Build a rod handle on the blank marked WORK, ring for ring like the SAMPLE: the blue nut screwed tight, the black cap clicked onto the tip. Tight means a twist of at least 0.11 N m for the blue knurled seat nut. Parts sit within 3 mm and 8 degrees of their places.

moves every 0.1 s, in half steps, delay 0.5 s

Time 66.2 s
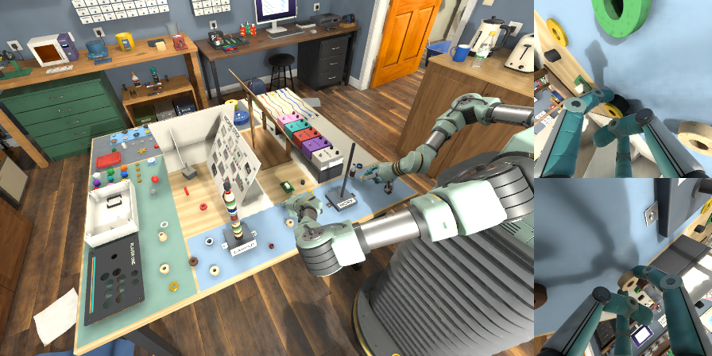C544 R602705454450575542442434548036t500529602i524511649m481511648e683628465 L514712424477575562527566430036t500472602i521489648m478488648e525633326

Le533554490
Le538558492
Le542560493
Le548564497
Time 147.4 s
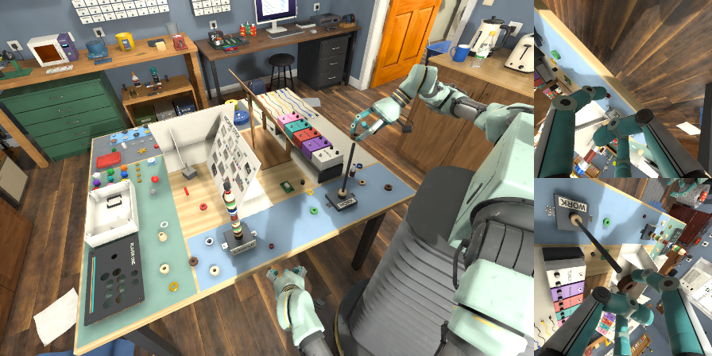C544 R574630433436575488426434487036t500529602i518512648m475511649e662622473 L506698340494576565507565425050t500471603i531483647m469482646e545647241

hold
hold
hold
hold
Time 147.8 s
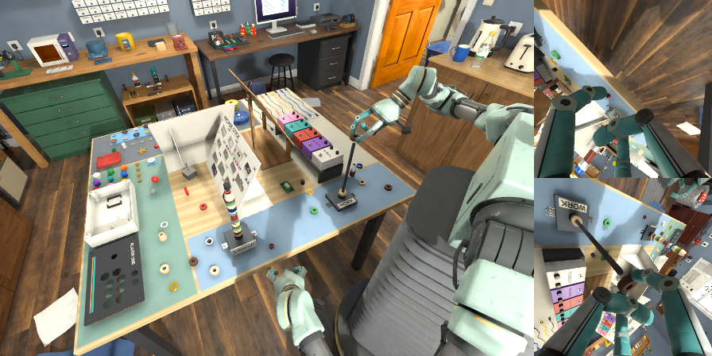C544 R574631433436575488426434487036t500529602i518512648m475511649e662623472 L506698340494576565507565425050t500471603i531483647m469482646e545647241

hold
hold
R504496500
hold
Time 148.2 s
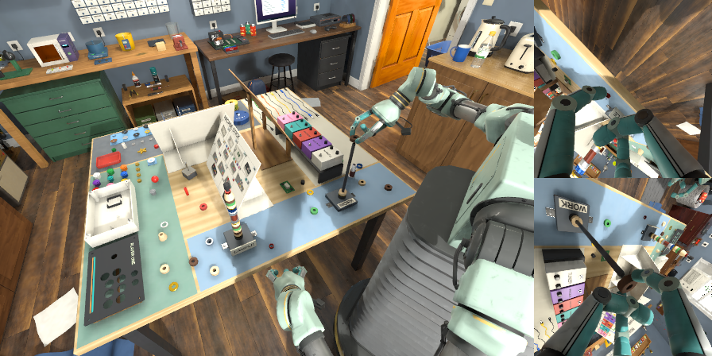C544 R574632433436575488426434487036t500529602i518512648m475511649e662624472 L505698340494576565507565425050t500471603i531483647m469482646e545647241

hold
R504498500
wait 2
R502504496506500500500
R500510494510500499500
R500516494
R500522496506500498500
R502530498
R502538498
